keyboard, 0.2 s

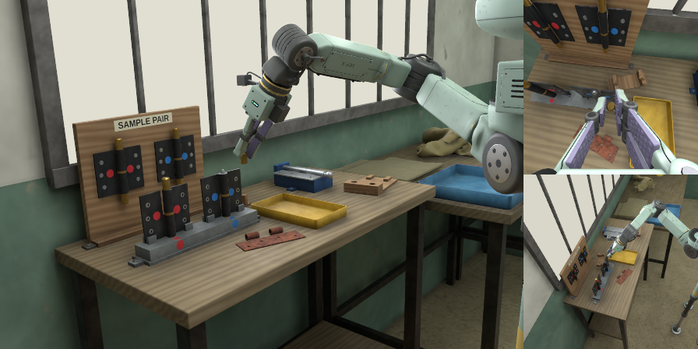R -47 209 1090, -45 84 31, 58 1 81, 14. Base. Camera 390, -1 24 97, 100 4 0

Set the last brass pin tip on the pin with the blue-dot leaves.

> a19 r2 s13 i1 q3 x14
